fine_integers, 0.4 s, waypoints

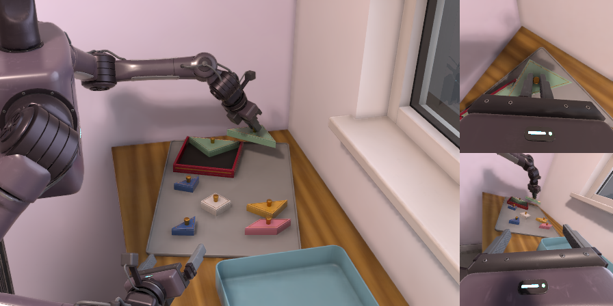R 296 -157 154, 54 84 -7, 78 -46 43, 110. L 650 440 112, 54 27 -80, 45 -89 0, 14. Base. Camera 137 -1140 959, 23 84 -49, 97 -26 1
29640,-15734,15360,-15419,-13682,-18444,11000,64997,43962,11179,-27699,-6663,-9251,1369,0,0,0

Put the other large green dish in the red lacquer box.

29635,-15752,15354,-15408,-13675,-18458,11000,63704,43911,11237,-25666,-10563,-8556,0,-3,7,-1
